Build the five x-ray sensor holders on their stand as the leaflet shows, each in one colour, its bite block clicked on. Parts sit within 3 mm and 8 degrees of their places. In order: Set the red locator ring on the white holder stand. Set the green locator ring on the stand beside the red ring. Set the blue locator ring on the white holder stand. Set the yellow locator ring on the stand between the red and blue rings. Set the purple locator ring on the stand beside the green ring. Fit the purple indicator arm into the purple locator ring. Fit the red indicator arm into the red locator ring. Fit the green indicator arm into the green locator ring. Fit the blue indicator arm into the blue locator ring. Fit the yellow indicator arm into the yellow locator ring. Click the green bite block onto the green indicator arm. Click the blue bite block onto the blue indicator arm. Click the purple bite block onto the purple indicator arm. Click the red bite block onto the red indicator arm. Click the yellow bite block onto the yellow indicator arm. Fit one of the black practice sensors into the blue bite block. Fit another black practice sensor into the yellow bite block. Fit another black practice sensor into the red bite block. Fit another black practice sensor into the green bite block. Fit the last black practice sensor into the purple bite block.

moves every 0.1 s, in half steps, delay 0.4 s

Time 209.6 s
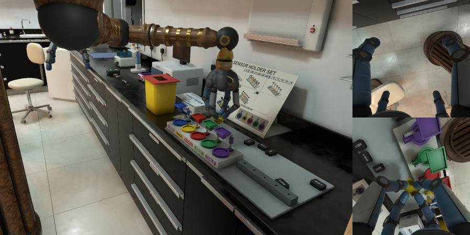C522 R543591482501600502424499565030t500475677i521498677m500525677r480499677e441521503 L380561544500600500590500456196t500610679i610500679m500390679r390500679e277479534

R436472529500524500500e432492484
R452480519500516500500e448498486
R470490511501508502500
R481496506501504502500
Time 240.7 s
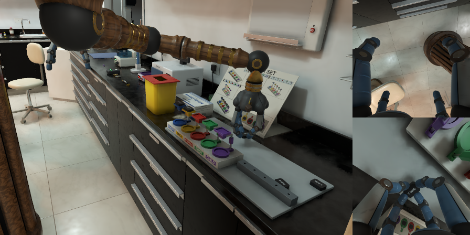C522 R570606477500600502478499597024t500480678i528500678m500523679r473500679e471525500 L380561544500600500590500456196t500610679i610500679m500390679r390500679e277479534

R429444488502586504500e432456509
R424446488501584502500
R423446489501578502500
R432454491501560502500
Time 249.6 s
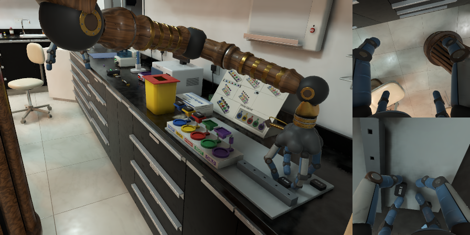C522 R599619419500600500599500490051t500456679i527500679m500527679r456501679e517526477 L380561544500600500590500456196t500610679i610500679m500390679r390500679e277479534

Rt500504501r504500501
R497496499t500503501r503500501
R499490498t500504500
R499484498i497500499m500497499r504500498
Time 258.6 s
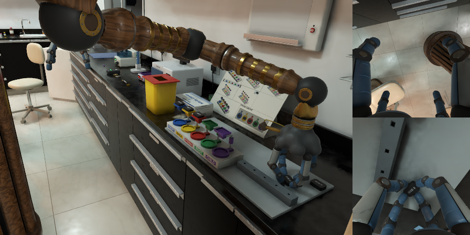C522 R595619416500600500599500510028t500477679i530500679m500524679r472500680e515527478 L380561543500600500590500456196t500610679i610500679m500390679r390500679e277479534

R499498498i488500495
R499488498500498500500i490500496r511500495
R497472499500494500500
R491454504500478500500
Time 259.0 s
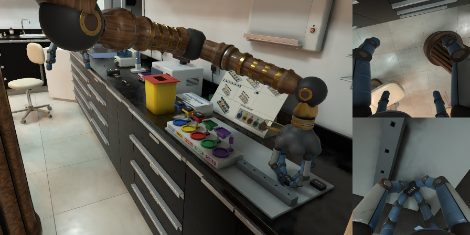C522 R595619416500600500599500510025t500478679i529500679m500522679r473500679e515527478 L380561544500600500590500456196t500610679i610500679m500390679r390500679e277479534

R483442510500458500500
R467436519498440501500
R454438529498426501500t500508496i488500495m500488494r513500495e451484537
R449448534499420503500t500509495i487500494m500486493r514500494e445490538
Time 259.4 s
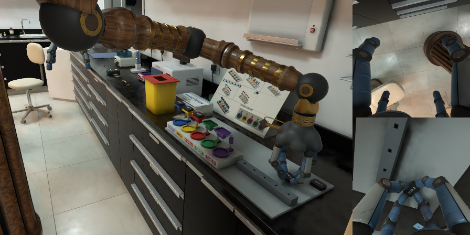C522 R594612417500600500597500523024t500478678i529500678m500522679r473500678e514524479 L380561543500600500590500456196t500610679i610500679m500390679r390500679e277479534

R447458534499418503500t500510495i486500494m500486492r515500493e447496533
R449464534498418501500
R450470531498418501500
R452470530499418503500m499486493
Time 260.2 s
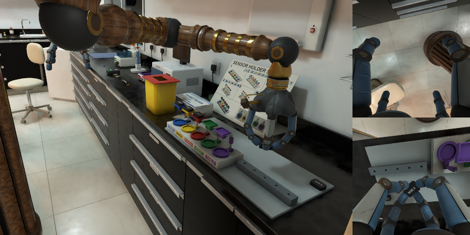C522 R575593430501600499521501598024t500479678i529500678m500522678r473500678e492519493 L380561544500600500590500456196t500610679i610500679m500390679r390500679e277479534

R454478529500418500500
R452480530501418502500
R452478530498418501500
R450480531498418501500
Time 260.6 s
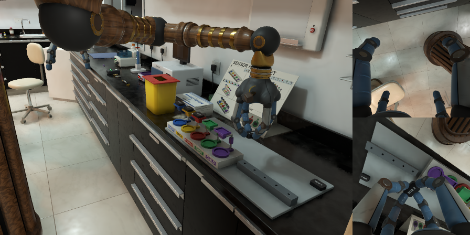C522 R564588437502600498459503591024t500479678i529500678m500522678r473500679e479519498 L380561544500600500590500456196t500610679i610500679m500390679r390500679e277478534

R447480534500418500500
R446480535500418500500e432500509
R442482537500418500500e430504505
R437486541501418502500e423506504
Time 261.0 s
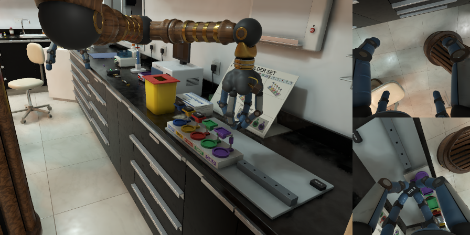C522 R552583445504600499409504541024t500479678i529500678m500522678r473500679e465519502 L380561544500600500590500456196t500610679i610500679m500390679r390500679e277478534

R435490542500424500500
R444500536500440500500
R456506528501456502500
R472510517501472502500
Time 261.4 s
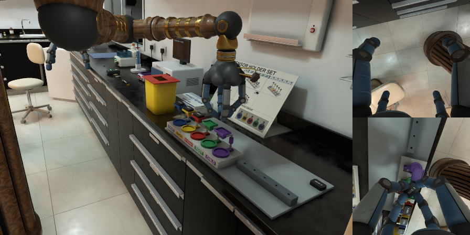C522 R538579455504600501402504480024t500479678i529500678m500522678r473500679e448519503 L380561544500600500590500456196t500610679i610500679m500390679r390500679e277479534

R486510508501486502500
R495506502t500508496i488499495m499488494r512500495
Rt500506497i491499496m499490495r510500496
hold
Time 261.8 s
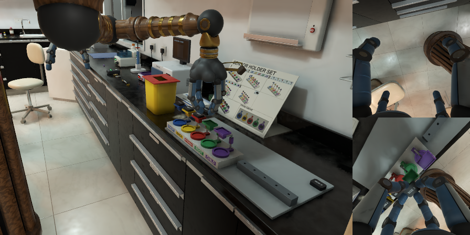C522 R530581461504600502413505451024t500479678i529500678m500522678r473500679e434520502 L380561544500600500590500456196t500610679i610500679m500390679r390500679e277479534

hold
hold
hold
R504500494
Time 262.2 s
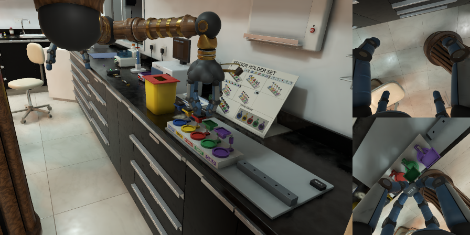C522 R529581461503600503413504451024t500478678i529500678m500522678r473500679e433521502 L380561544500600500590500456196t500610679i610500679m500390679r390500679e277479534

hold
hold
R501500497
hold
R501502497
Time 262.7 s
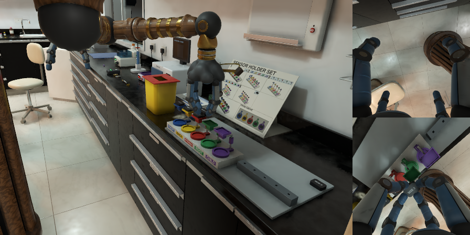C522 R529581461503600503413504451024t500478678i529500678m500522678r473500679e434521502 L380561544500600500590500456196t500610679i610500679m500390679r390500679e277479534

R509506496
R516510493
R524518489
R528526490
R521528493
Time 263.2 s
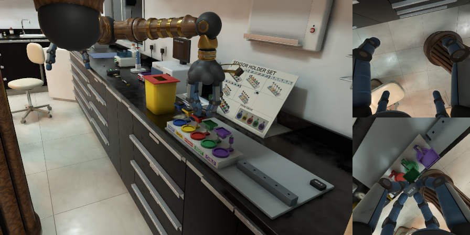C522 R530582461503600503413504451024t500478678i529500678m500522678r473500679e435521502 L380561544500600500590500456196t500610679i610500679m500390679r390500679e277479534

R508524494
R503516497
R501508497
R499506498
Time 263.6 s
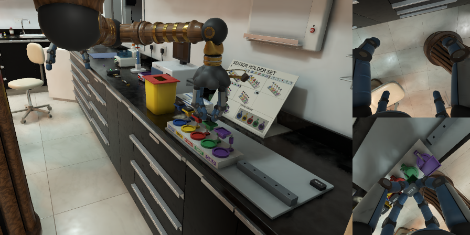C522 R535587460503600503413504451024t500478678i529500678m500522678r473500679e440524502 L380561544500600500590500456196t500610679i610500679m500390679r390500679e277479534

R500504500499498498500t500505497i493499497m499492496r508500496
Rt500502499i498500499m500497499r503500499
R501498497t500499500i501500500m500501500r499500500
Rt500499500i501500500m500502500r499500500
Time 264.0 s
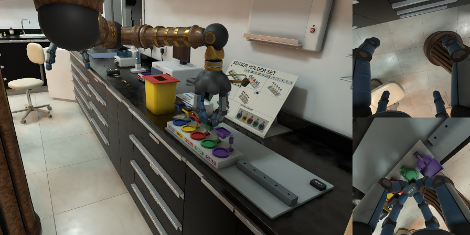C522 R535590460503600503413504451024t500478678i529500678m500522678r473500679e440525502 L380561544500600500590500456196t500610679i610500679m500390679r390500679e277479534

Rt500498500i502500500m500502500r498500500
R501498497t500498500i502500500m500502500r498500500
Rt500494500i505500500m500506500r495500500
Rt500494500i504500500m500506500r497500500
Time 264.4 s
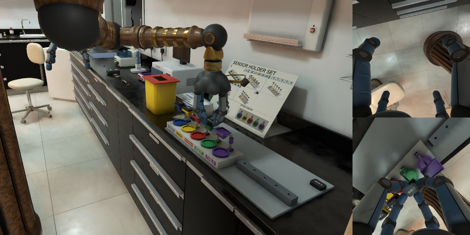C522 R535590460504600502414504450027t500477679i530500679m500524679r472500679e439525502 L380561544500600500590500456196t500610679i610500679m500390679r390500679e277479534

Rt500495500i502500500r499500500
Rt500497500i499500500m500503500
R501488497t500497500i499500500m500504500r499500500
R502476495i499500500
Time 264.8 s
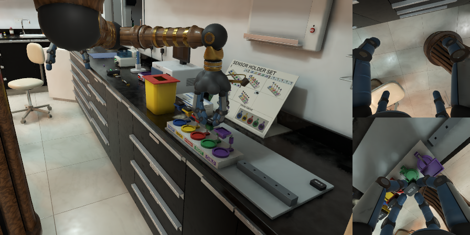C522 R535590460504600502414504450039t500471679i535500679m500529679r468500679e439525502 L380561544500600500590500456196t500610679i610500679m500390679r390500679e277479534

R512472488
R530474480
R555486467498502501500e570502500
R575500453
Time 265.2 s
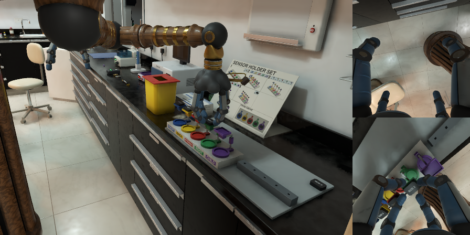C522 R535586459504600502414505450046t500467679i534500679m500533679r467500679e439524502 L380561544500600500590500456196t500610679i610500679m500390679r390500679e277479534

R587512446501502502500
R591516444
R589520445500502500500
R588522443
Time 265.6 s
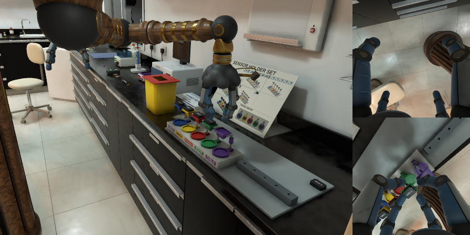C522 R546584453503600501413504451047t500467679i534500679m500533679r467500679e454523502 L380561544500600500590500456196t500610679i610500679m500390679r390500679e277478534

R588524443500502500500
R589526445e595520462
R590530447499502498500
R589532445
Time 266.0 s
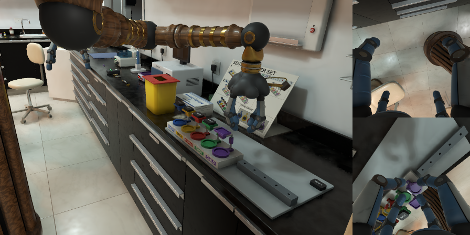C522 R569589440501600501412502452047t500467679i534500679m500533679r467500679e479524498 L380561544500600500590500456196t500610679i610500679m500390679r390500679e277479534

R587532446499502498500
R586534446
R584536447499502498500
R583538450
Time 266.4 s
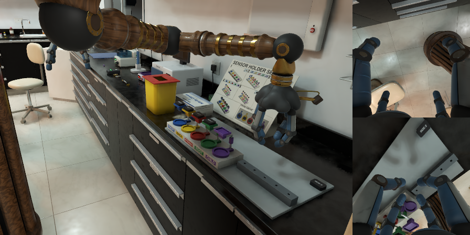C522 R588596428500600500412500453047t500467679i534500679m500533679r467500679e501527488 L380561544500600500590500456196t500610679i610500679m500390679r390500679e277479534

R571536457
R553530467501500497500
R535522480
R519512489
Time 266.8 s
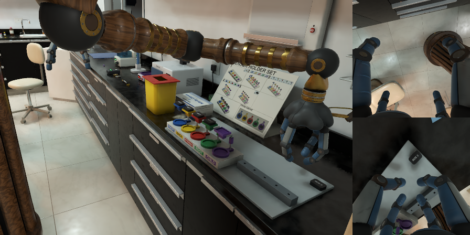C522 R607604416499600500411499454047t500467679i534500679m500533679r467500679e519529474 L380561543500600500590500456196t500610679i610500679m500390679r390500679e277479534

R506504495
R499500498
hold
hold
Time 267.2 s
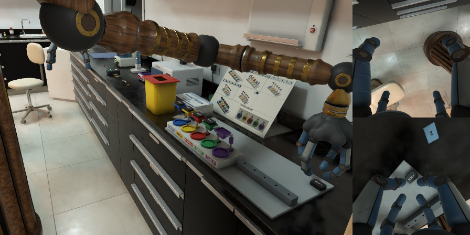C522 R614609412499600500411500454047t500467679i534500679m500533679r467500679e526531467 L380561543500600500590500456196t500610679i610500679m500390679r390500679e277479534

hold
hold
hold
R496496502
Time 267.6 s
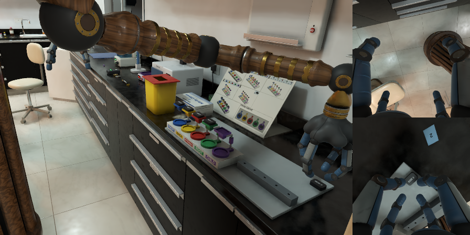C522 R614609412500600500411500454047t500467679i534500679m500533679r467500679e526531467 L380561543500600500590500456196t500610679i610500679m500390679r390500679e277479534

hold
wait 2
R503506497
R508514494
R512526492
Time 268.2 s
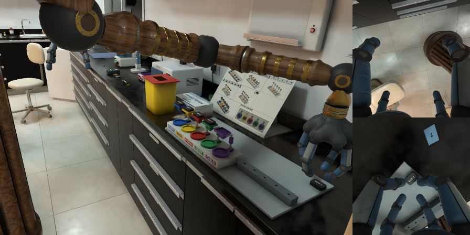C522 R614609413500600500411500454047t500467679i534500679m500533679r467500679e526531467 L380561543500600500590500456196t500610679i610500679m500390679r390500679e277479534

R514534492
R508532494
R500524500
R497514499e497518497
R497508499t500502500i498500500m500497500r503500500
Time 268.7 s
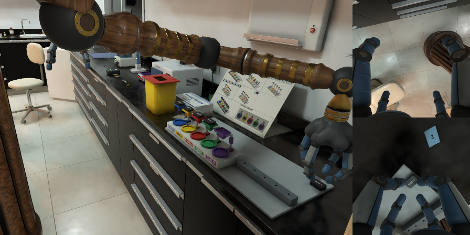C522 R616613412500600500411500454047t500467679i534500679m500533679r467500679e528534464 L380561543500600500590500456196t500610679i610500679m500390679r390500679e277479534

R497504499t500505500i496500500m500495500r506500500
R497502499i495500500
Rt500505500i495500500m500495500r506500500
Rt500505500i495500500m500495500r506500499
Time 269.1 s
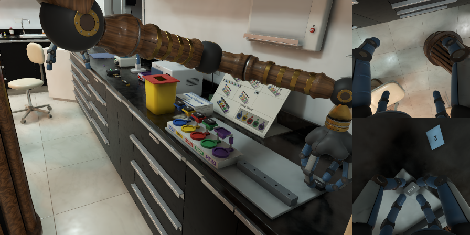C522 R617619411500600500411500454046t500467679i533500679m500533679r467500679e528537463 L380561543500600500590500456196t500610679i610500679m500390679r390500679e277479534

Rt500505500i501500500m500495500r501500499
Rt500505500m500495500
Rt500505500i501500499m500495500
Rt500501500m500495500
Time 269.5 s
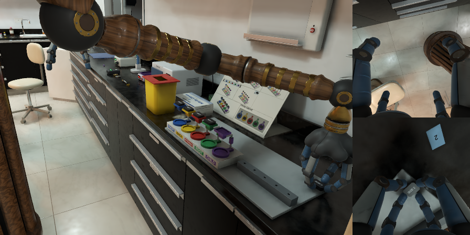C522 R617619411500600500411500454034t500474679i530500679m500527679r472500680e528537463 L380561543500600500590500456196t500610679i610500679m500390679r390500679e277479534

Rt500501499i497500499m500497499r503500499
Rt500505497i491500497m500492495r509500496
R499498498t500510495i486500494m500487492r514500493
R497486499t500511495i485500494m500485492r515500493
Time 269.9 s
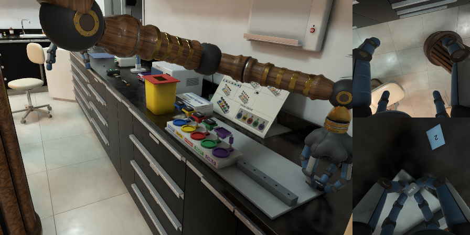C522 R617619412500600500411500454026t500478679i531500679m500523680r472500679e528537463 L380561543500600500590500456196t500610679i610500679m500390679r390500679e277479534

R492474501t500510495m500486493
R474466510i486500494
R454460519
R433456527i486500493
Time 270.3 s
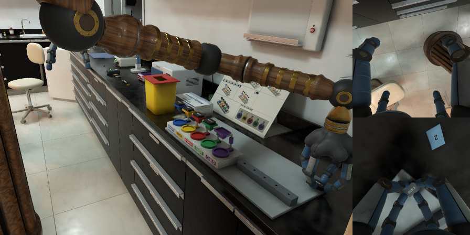C522 R617618411500600500411500454024t500478678i529500678m500522678r473500678e528537463 L380561543500600500590500456196t500610679i610500679m500390679r390500679e277479534

R421454533
R415454536500498500500
R414456534
R414456532501498502500
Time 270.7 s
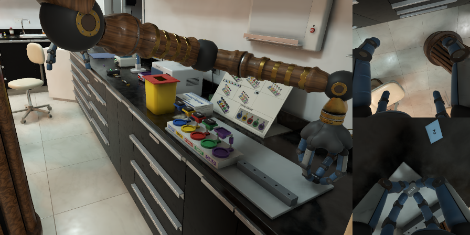C522 R608610415501600500411501454024t500479678i529500679m500522678r474500678e520533472 L380561543500600500590500456196t500610679i610500679m500390679r390500679e277479534

R413456535501498502500
R413458535e424490545
R414458534501498502500e420492542
R415458536
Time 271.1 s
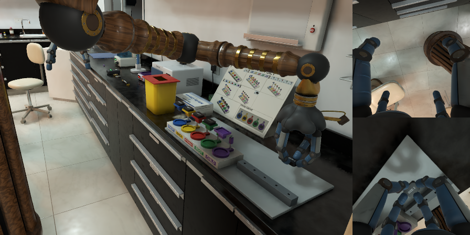C522 R592602422502600501412502453024t500479678i529500678m500522678r473500678e505529485 L380561544500600500590500456196t500610679i610500679m500390679r390500679e277479534

R413460536501498502500
R413462535
R413462535501498502500
R414466534
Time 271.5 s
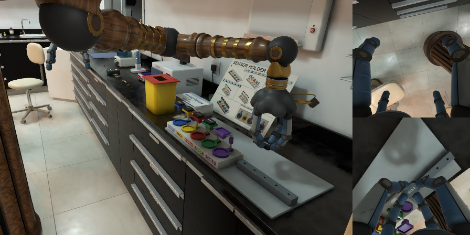C522 R573592431503600501412504452024t500479678i529500678m500522678r473500678e487526494 L380561544500600500590500456196t500610679i610500679m500390679r390500679e277479534

R418472532e411496516
R431482526499498503500e418498512
R448492521i486499494m500487493e435498507
R466500513
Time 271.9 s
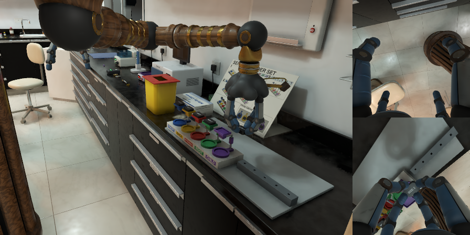C522 R551583440504600502413505451024t500479678i529500678m500522678r473499678e467522501 L380561544500600500590500456196t500610679i610500679m500390679r390500679e277479534

R481502506501500502500
hold
R499500498
hold
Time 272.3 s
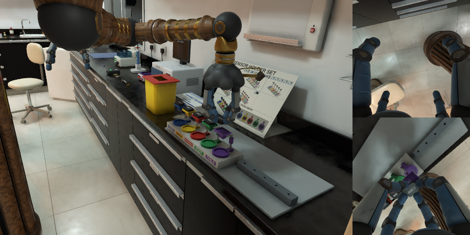C522 R539580445504600502413504450024t500479678i529500678m499522678r473499678e452522503 L380561544500600500590500456196t500610679i610500679m500390679r390500679e277478534

hold
hold
hold
R505500496
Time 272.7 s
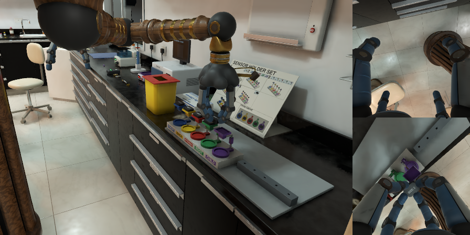C522 R538581446503600502413504450024t500478678i529500678m500522678r473499678e451522503 L380561544500600500590500456196t500610679i610500679m500390679r390500679e277478534

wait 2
Ri486498493r513500494
hold
R501502497
R508506494
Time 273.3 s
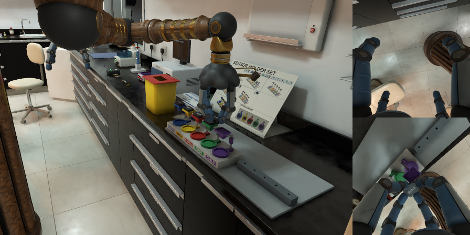C522 R538581446503600502413504450024t500478678i529500678m500522678r473499678e452522503 L380561544500600500590500456196t500610679i610500679m500390679r390500679e277479534

R518510492t500507496i490499495m500492496r509500496
R526520490
R529528491
R521528493r509500497
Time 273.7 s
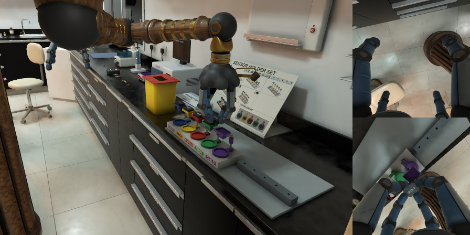C522 R539582446503600502413504450024t500478679i529499678m500522678r473499678e452522503 L380561544500600500590500456196t500610679i610500679m500390679r390500679e277479534

R508522494t500508496i488498495m500490495r510500496
R503516497t500507497i490498496m500491496r509500497
R501510497r509500496
R501506497i490499496m500492496
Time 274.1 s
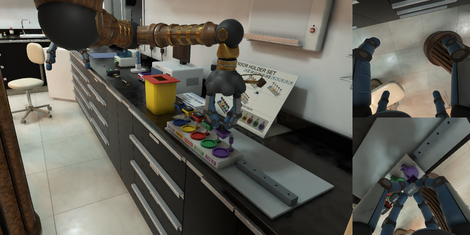C522 R544587444503600502413503450024t500478678i529499678m500522678r473500678e458525502 L380561544500600500590500456196t500610679i610500679m500390679r390500679e277479534

R501504497t500506497i492499497m500494497r507500497
R501500497t500502499i497500499m500498499r502500499
R501498497t500499500i501500500m500501500r499500500
Rt500498500i501500500m500501500r499500500
